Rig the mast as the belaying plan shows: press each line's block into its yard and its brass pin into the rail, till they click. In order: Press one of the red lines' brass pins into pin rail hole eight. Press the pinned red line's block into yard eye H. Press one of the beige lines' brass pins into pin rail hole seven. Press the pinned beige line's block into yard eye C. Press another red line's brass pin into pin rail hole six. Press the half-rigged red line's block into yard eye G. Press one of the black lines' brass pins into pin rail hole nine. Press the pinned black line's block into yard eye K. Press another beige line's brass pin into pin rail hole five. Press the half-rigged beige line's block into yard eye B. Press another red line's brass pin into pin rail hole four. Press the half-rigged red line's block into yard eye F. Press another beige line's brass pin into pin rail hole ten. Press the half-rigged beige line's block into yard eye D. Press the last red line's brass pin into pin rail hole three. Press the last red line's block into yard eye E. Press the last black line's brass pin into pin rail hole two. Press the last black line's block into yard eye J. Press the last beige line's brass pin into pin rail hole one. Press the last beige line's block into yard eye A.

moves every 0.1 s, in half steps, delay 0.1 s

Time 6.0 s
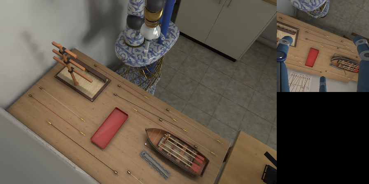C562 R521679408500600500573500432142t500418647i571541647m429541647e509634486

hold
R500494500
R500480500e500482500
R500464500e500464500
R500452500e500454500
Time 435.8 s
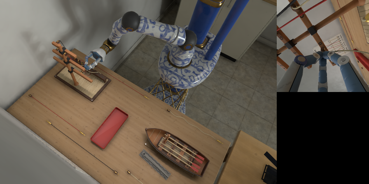C562 R437743419444501417573549452000t500493647i506504647m494504648e501672442

R487498479t500517490i478487484m522487484
R487500481t500528480i465480467m535480467
R484500477t500533473i460477456m540477456
R482500473t500533473i460477455m539477456
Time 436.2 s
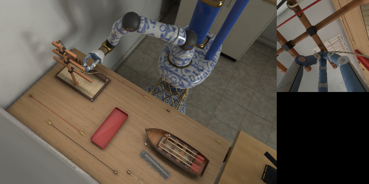C562 R434743417444501417573549452000t500495646i505503647m496503646e501672441

R484498475
R484498473
R484498473
Rm538477457
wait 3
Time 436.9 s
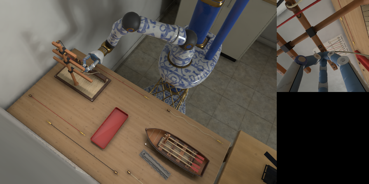C562 R434743417444501417572549452000t500495645i506503647m496504646e501672441

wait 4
R486498473t500529477i463478460m535478463
R488498477t500515489i477487480m521487482
R491498483t500498499i498499496m500499498
R497498490t500491501i506504500m492504501
R504498502m491504502
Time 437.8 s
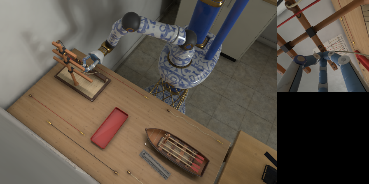C562 R434743416444501417573549452000t500494644i507504646m495504644e501672441

R513498515t500493503m493503503
R520498531t500496502e501500508
R527498542i501500500e499502516
R531500548e503494540
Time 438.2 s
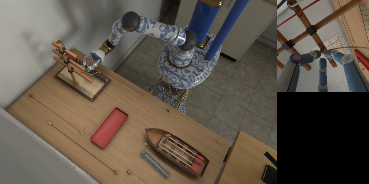C562 R437743420444501417573549452012t500486647i511507647m488507647e501672443

R536498554e508486566
R540494561t500501500e515482577
R542492563m501500499e519482577
R540490559e520484567
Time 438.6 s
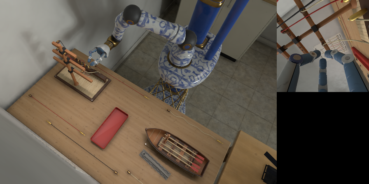C562 R445742433444501417572549451012t500486647i512507647m487507647e504668458

R534490552e522486559
R525494538e517492543
R516494525
R509496511
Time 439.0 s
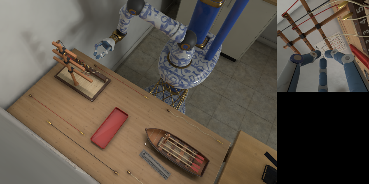C562 R452740442444501417572549451011t500486647i512507647m488507646e507666467

hold
hold
hold
hold
B500504500
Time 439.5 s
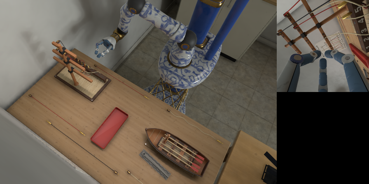C562 R452740443444501417573549452011t500486647i512507647m488507646e507666467

B500514500
B500528500
R504498498 B500537500
B501539499
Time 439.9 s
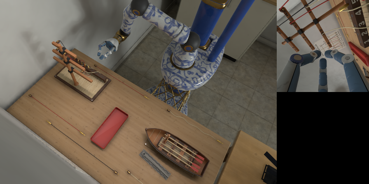C562 R461740438444501417573549452011t500486647i512507647m488507646e516666462

B501531499
B500518500
hold
hold
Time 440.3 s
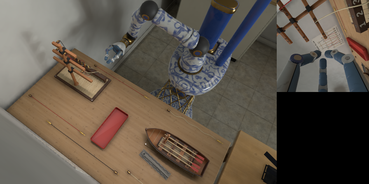C562 R468740433444501417573549452011t500486647i512507647m488507646e523666457

hold
hold
hold
hold
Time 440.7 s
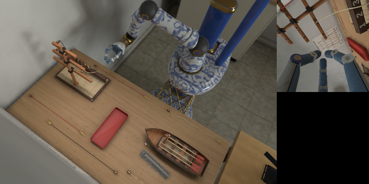C562 R468740433444501417573549452011t500486647i512507647m488507646e523666457

Rt500499500i501501500m499500501
Rt500488504i510506504m490505504
Rt500465507i530517507m470517507
Rt500446503i547527503m453527503
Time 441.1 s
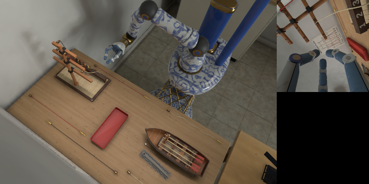C562 R468740433444501417573549452039t500472652i523513651m477513651e523666457

Rt500448496i547527496m452527496
Rt500466493i532519493m468518493
hold
hold
